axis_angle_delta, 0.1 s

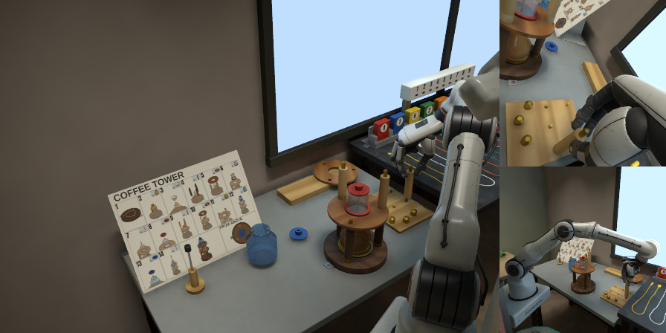R 363 -573 139, 0 0 -100, 87 50 0, 15, tips 21 48 176, 34 85 178, 9 85 177, -14 58 82, -30 58 74. Base. Camera -84 663 935, 59 -62 -52, -75 -66 -7

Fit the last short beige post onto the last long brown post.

position: 0.0 0.5 4.5; rotation: -0.44 0.88 0.16 0.1; gripper: 0.0; thumb: 0.2 1.6 -0.4; index: -0.2 -0.9 -0.3; middle: 0.0 -0.8 -0.3; ring: 0.0 0.2 -0.2; little: 0.0 0.1 -0.2
